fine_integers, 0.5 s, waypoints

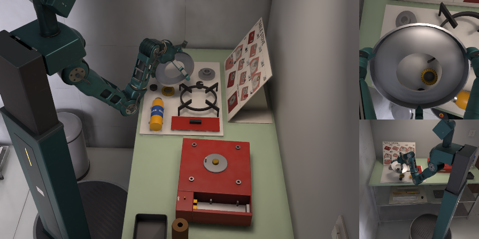R 543 -79 125, 38 -10 -92, -87 -37 -32, 148, tips 0 -96 145, 84 49 144, -84 49 144. Base. Camera -627 -1156 1370, 53 47 -70, 67 -74 1
54315,-7877,12509,-24317,16724,-5624,14780,0,-9595,14462,8445,4876,14361,-8433,4869,14377,0,0,0

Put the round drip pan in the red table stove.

47022,-20344,15107,-22095,18989,-7828,14780,0,-6801,15261,4547,2677,15456,-4632,2668,15378,-6,0,-1
